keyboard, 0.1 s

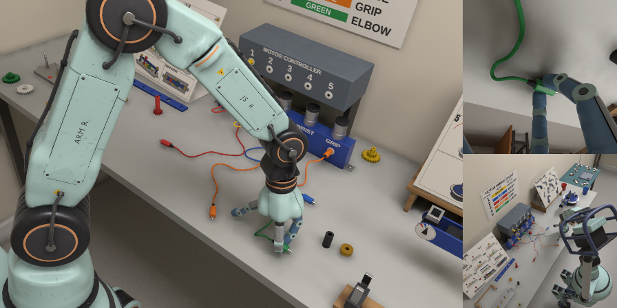R 161 706 576, 13 99 -11, 78 -17 -61, 80, tips 0 -117 122, 12 6 149, -12 6 149. Base. Camera 729, 5 64 77, 100 -8 0

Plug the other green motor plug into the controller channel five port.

> a1 s3 e5 x15
